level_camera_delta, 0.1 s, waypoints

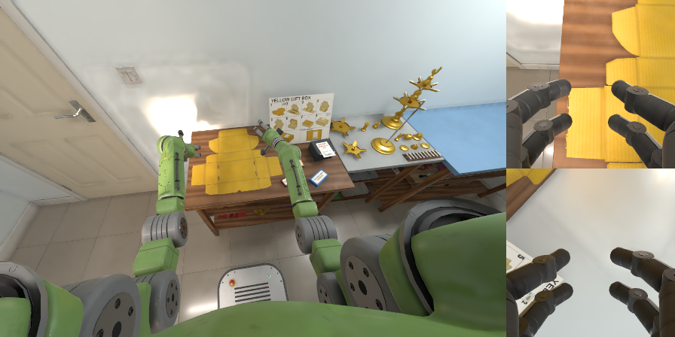R 45 577 651, -40 23 89, -69 -71 -13, 36, tips 18 -26 147, 18 26 146, -18 26 146, -18 -26 146. L -322 674 567, -8 82 56, 99 0 14, 36, tips 18 26 147, 18 -26 147, -18 -26 147, -18 26 147. Base. Head -8 55. Camera 1634, 0 82 57, 100 0 0

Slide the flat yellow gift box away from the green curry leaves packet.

R506549498482484460499t500500501i500500501m500500501r500500501 L501500500501501500501i500499500m500499500r500501500 B500500500 E499500
